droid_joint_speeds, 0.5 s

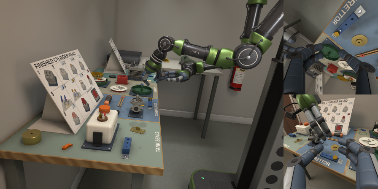R joints 2 -11 85 88 -70 -10, 522 -62 145, 87 48 -15, 49 -87 3, 33, tips 0 -26 145, 12 25 147, -12 24 147. L joints -16 17 81 -3 -68 -119, 599 1 134, -4 -53 -85, 80 49 -34, 35, tips 0 27 146, 12 -25 146, -12 -25 147. Torso joints 796. Base. Camera 607 1033 426, 4 -94 -34, -99 -7 9

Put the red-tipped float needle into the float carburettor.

[0.00, 0.00, 0.00, 0.00, 0.00, 0.00, 0.74, 0.000, 0.000, 0.000, 0.000, 0.000, 0.000, 0.000, 0.000, 0.000, -0.02, 0.01, -0.06, -0.01, 0.05, 0.02, 0.86, 0.000, -0.012, 0.000, 0.000, 0.011, 0.001, 0.000, 0.014, 0.001, 0.000, 0.000, 0.000, 0.000]
